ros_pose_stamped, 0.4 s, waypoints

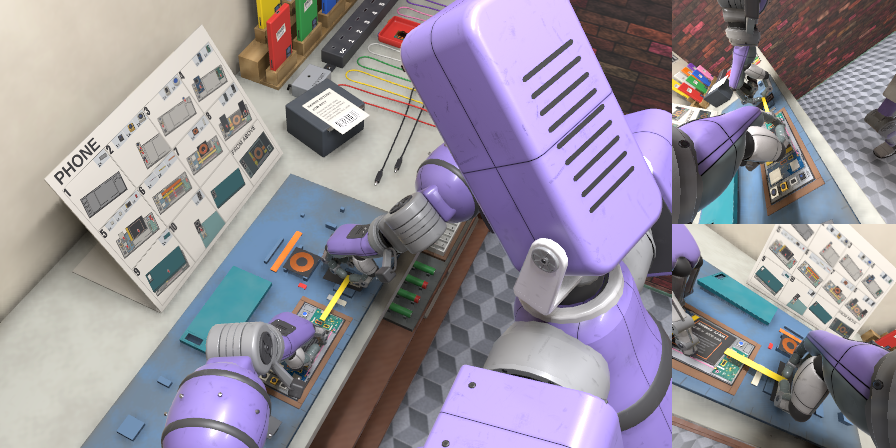R 401 -153 36, -2 3 -100, 100 -7 -2, 0, tips 17 36 106, 19 55 108, 7 45 63, -11 42 56. L 395 36 41, 0 4 -100, 0 100 4, 0, tips 33 -78 94, 29 -110 121, 5 -40 64, -10 -38 59. Base. Camera 86 478 1057, 30 -55 -78, -88 -47 0
right_pose: {position: {x: 0.4009, y: -0.1527, z: 0.0358}, orientation: {x: -0.732, y: -0.681, z: -0.002, w: 0.016}}
right_gripper: {position: 0.0000}
right_thumb: {thumb_x: 0.0175, thumb_y: 0.0355, thumb_z: 0.1061}
right_index: {index_x: 0.0186, index_y: 0.0554, index_z: 0.1078}
right_middle: {middle_x: 0.0068, middle_y: 0.0450, middle_z: 0.0625}
right_ring: {ring_x: -0.0107, ring_y: 0.0424, ring_z: 0.0559}
left_pose: {position: {x: 0.3945, y: 0.0363, z: 0.0412}, orientation: {x: -0.002, y: 1.000, z: 0.019, w: 0.000}}
left_gripper: {position: 0.0000}
left_thumb: {thumb_x: 0.0328, thumb_y: -0.0778, thumb_z: 0.0942}
left_index: {index_x: 0.0291, index_y: -0.1098, index_z: 0.1212}
left_middle: {middle_x: 0.0053, middle_y: -0.0405, middle_z: 0.0635}
left_ring: {ring_x: -0.0098, ring_y: -0.0376, ring_z: 0.0591}
base: {forward: 0.0000, left: 0.0000, turn_left: 0.000}

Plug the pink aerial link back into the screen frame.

right_pose: {position: {x: 0.4059, y: -0.1787, z: 0.0410}, orientation: {x: -0.732, y: -0.681, z: -0.002, w: 0.015}}
right_thumb: {thumb_x: 0.0179, thumb_y: 0.0406, thumb_z: 0.1037}
right_index: {index_x: 0.0190, index_y: 0.0504, index_z: 0.1049}
right_middle: {middle_x: 0.0067, middle_y: 0.0451, middle_z: 0.0624}
right_ring: {ring_x: -0.0107, ring_y: 0.0424, ring_z: 0.0558}
left_pose: {position: {x: 0.3930, y: 0.0467, z: 0.0361}, orientation: {x: -0.002, y: 1.000, z: 0.019, w: 0.000}}
left_thumb: {thumb_x: 0.0328, thumb_y: -0.0784, thumb_z: 0.0939}
left_index: {index_x: 0.0292, index_y: -0.1099, index_z: 0.1211}
left_ring: {ring_x: -0.0099, ring_y: -0.0376, ring_z: 0.0590}
base: {forward: 0.0000, left: -0.0002, turn_left: 0.000}
